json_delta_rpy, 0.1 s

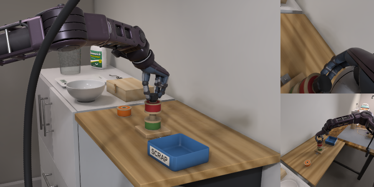R 602 -101 121, 0 0 -100, 91 42 0, 27, tips 10 16 105, 20 56 105, 5 57 105, -8 34 47, -19 34 43. Base. Camera 227 -1186 439, 28 92 -26, 96 -29 0

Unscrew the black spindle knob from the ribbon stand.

{"arm": {"position": {"x": 3.3, "y": 2.2, "z": 0.5}, "grip": 0.42, "thumb": {"thumb_x": -0.1, "thumb_y": -1.6, "thumb_z": 0.3}, "index": {"index_x": 0.1, "index_y": 1.5, "index_z": 0.1}, "middle": {"middle_x": 0.0, "middle_y": 1.5, "middle_z": 0.2}}}
